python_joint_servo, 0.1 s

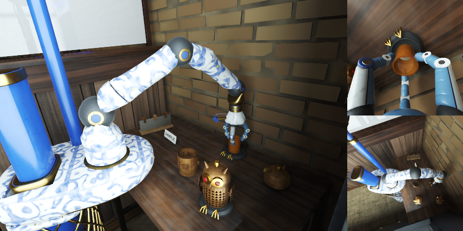R joints 1 54 12 76 -14 50 -30, 628 58 80, 2 -1 -100, 71 71 1, 50, tips 0 -32 146, 28 16 146, -29 17 146. Torso joints 580. Base. Camera 145 -647 561, 24 89 -38, 96 -29 -7
arm.servo_j([0.023, 0.951, 0.213, 1.323, -0.239, 0.873, -0.531])
arm.gripper.move(0.050)
arm.move_thumb(0.000, -0.032, 0.146)
arm.move_index(0.028, 0.016, 0.146)
arm.move_middle(-0.029, 0.017, 0.146)
torso.move(0.580)
base.move(0.000, 0.000, 0.000)

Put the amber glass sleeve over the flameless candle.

arm.servo_j([0.024, 0.947, 0.213, 1.329, -0.238, 0.871, -0.531])
arm.gripper.move(0.036)
arm.move_thumb(0.000, -0.031, 0.146)
arm.move_index(0.027, 0.015, 0.146)
arm.move_middle(-0.028, 0.016, 0.146)
